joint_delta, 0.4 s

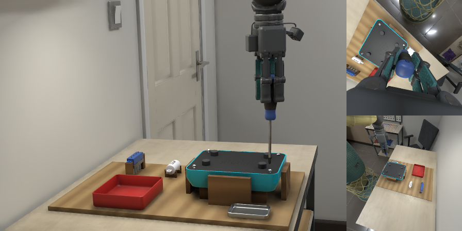R joints 145 16 67 113 -40 -71 56, 505 113 1124, -1 1 -100, -35 94 1, 31. Torso joints 526. Base. Camera 395 1362 1339, 25 -95 -20, -97 -25 -4

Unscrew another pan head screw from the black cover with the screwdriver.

R611441385498622569934492 B500500500
